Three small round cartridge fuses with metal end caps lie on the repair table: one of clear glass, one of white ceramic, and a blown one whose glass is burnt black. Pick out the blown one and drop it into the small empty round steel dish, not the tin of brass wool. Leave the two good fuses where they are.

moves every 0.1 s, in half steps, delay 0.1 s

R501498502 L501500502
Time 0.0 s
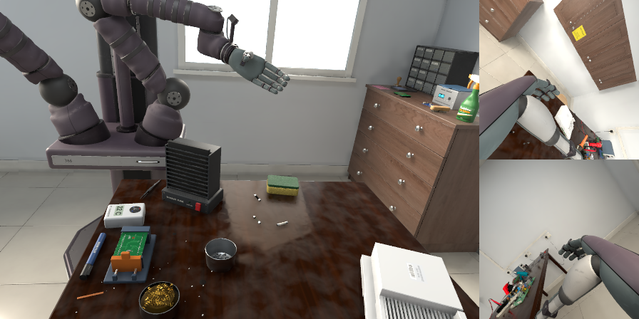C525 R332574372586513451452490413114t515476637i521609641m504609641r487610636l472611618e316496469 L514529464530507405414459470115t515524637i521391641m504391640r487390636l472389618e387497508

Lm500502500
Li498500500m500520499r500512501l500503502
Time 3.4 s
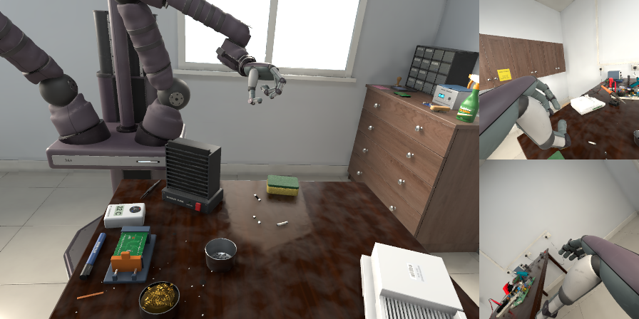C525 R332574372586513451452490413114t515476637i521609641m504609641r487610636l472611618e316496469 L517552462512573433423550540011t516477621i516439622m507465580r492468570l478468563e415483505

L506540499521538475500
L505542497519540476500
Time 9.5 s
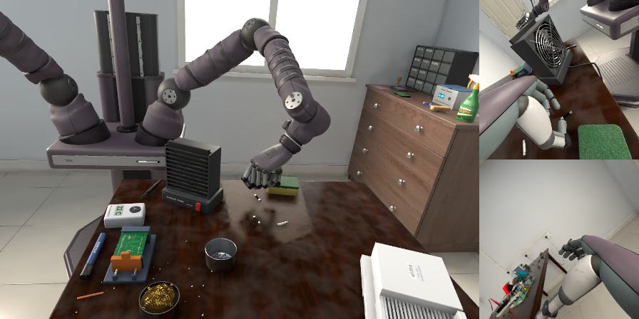C525 R333574372586513451452490413114t515476637i521609641m504609641r487610636l472611618e316496469 L518611444497600508594500533011t516477621i516439622m507465580r492468570l478468563e509510515

L495510496
L495510496
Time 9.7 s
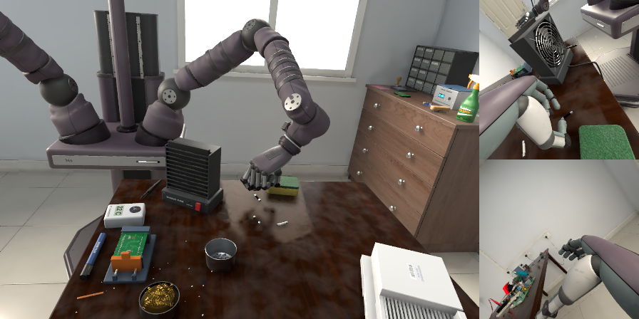C525 R333574372586513451452490413114t515476637i521609641m504609641r487610636l472611618e316496469 L517612444497600508594500533011t516477621i516439622m507465580r492468570l478468563e509511514

L496510497500502500500
L496512497
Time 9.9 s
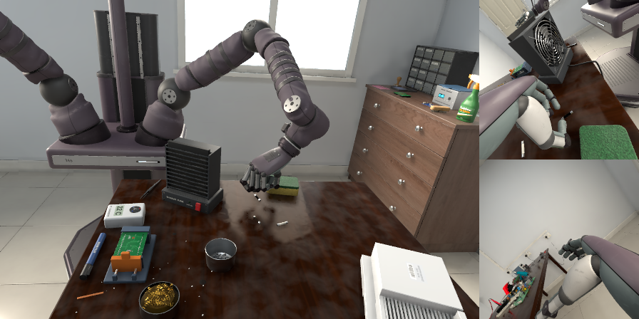C525 R333574372586513451452490413114t515476637i521609641m504609641r487610636l472611618e316496469 L517613444497600508594500533011t516477621i516439622m507465580r492468570l478468563e509511514

L498512496
L499512498
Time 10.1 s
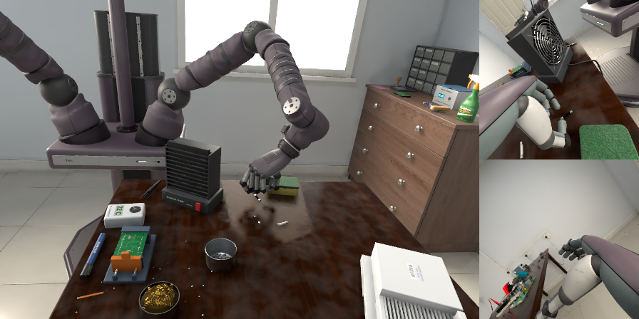C525 R333574372586513451452490413114t515476637i521609641m504609641r487610636l472611618e316496469 L517614443497600509595500532011t516477621i516439622m507465580r492468570l478468563e510512513

L499510498
L497512499
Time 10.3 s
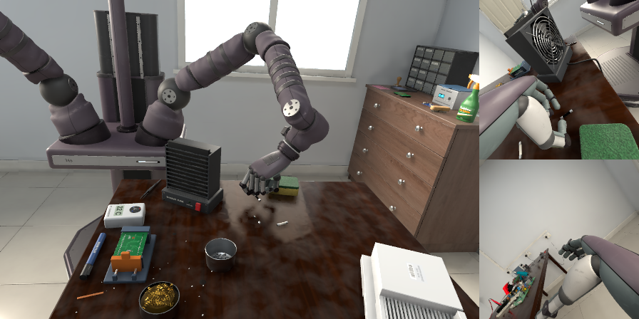C525 R333574372586513451452490413114t515476637i521609641m504609641r487610636l472611618e316496469 L517615443497600509595500532011t516477621i516439622m507465580r492468570l478468563e510513513

L497512499
L498512501
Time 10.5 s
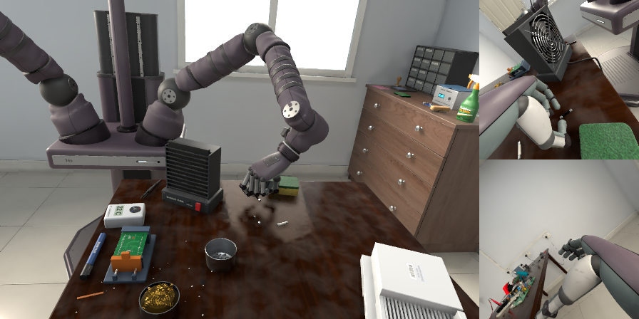C525 R333574372586513451452490413114t515476637i521609641m504609641r487610636l472611618e316496469 L517616443497600508595500532011t516477621i516439622m507465580r492468570l478468563e511513513

L498512501
L497510499
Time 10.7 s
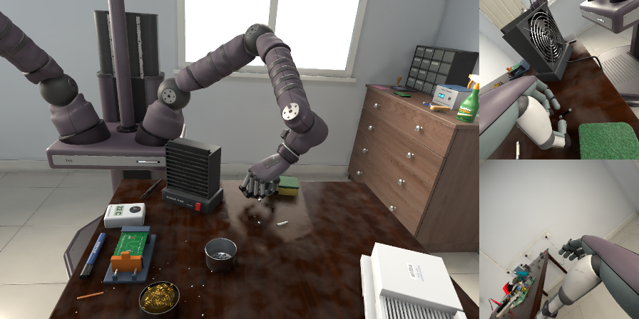C525 R333574372586513451452490413114t515476637i521609641m504609641r487610636l472611618e316496469 L517618443497600508595500532011t516477621i516439622m507465580r492468570l478468563e511514513

L495510498
L495508496
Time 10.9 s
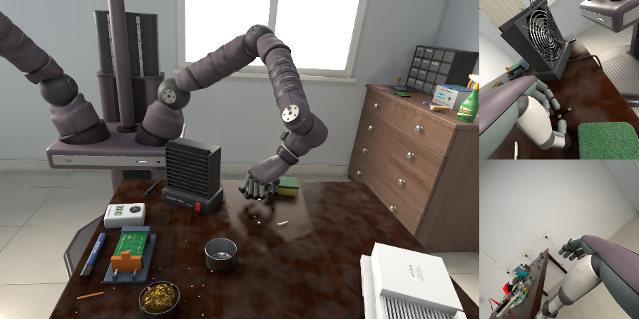C525 R333574372586513451452490413114t515476637i521609641m504609641r487610636l472611618e316496469 L517618442497600508595500532011t516477621i516439622m507465580r492468570l478468563e512515512

L495508496
L495508496
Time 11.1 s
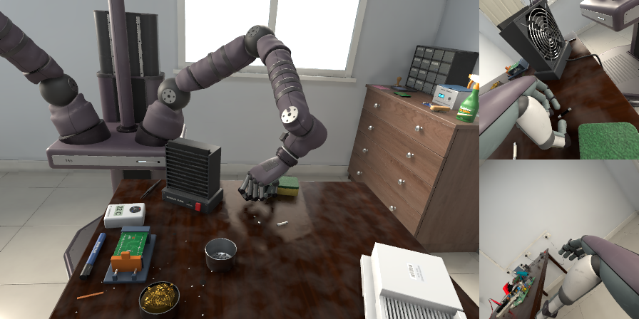C525 R333574372586513451452490413114t515476637i521609641m504609641r487610636l472611618e316496469 L516619442497600509595500532011t516477621i516439622m507465580r492468570l478468563e512515512

L495510496
L494510497
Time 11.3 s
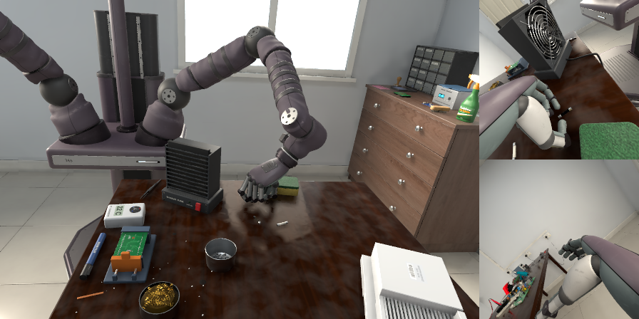C525 R333574372586513451452490413114t515476637i521609641m504609641r487610636l472611618e316496469 L516620442497600508595500532011t516477621i516439622m507465580r492468570l478468563e512516512

L499498503
Lt500500501
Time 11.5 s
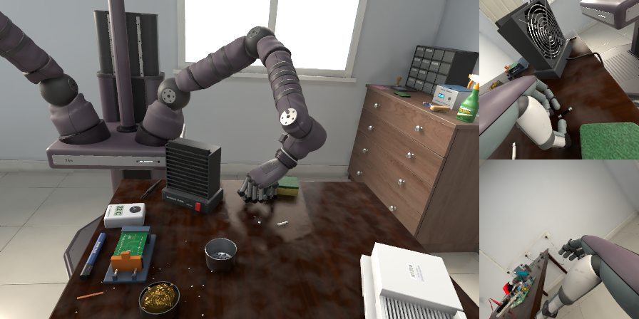C525 R333574372586513451452490413114t515476637i521609641m504609641r487610636l472611618e316496469 L516620441497600508595500532010t516477621i516439622m507465580r492468570l478468563e512516511

Li500500501
Lt500500501
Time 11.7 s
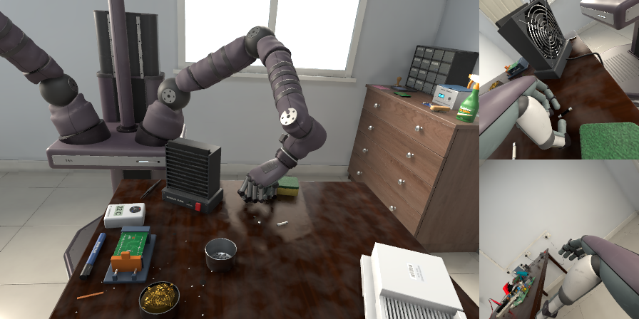C525 R333574372586513451452490413114t515476637i521609641m504609641r487610636l472611618e316496469 L516620442497600508595500532010t515477621i516439623m507465580r492468570l478468563e512516511

hold
Li499500501
hold
hold
L498500501t501501501
Li500500499
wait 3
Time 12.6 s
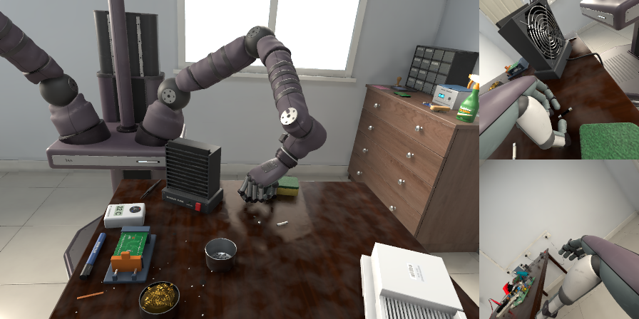C525 R333574372586513451452490413114t515476637i521609641m504609641r487610636l472611618e316496469 L516620442497600508595500532010t516477622i516439622m507465580r492468570l478468563e512516511

Lt501495500i501504500
hold
Li500504501
